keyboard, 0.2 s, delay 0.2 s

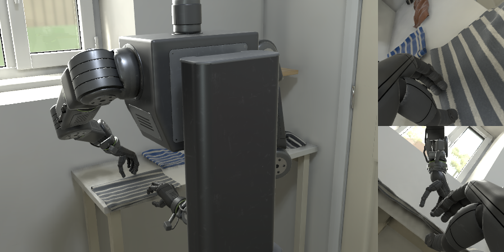R -143 617 1243, -59 47 65, -32 -88 35, 26, tips 12 20 104, 18 58 105, 3 59 105, -11 59 102, -23 60 92. L -239 583 1376, 0 100 0, -77 0 -64, 30, tips 12 -18 104, 17 -60 105, 3 -60 105, -11 -61 102, -23 -62 92. Base. Camera 1420, -1 29 96, 100 3 0

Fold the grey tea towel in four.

R> a3 r1 w4 x1 L> f4 s1
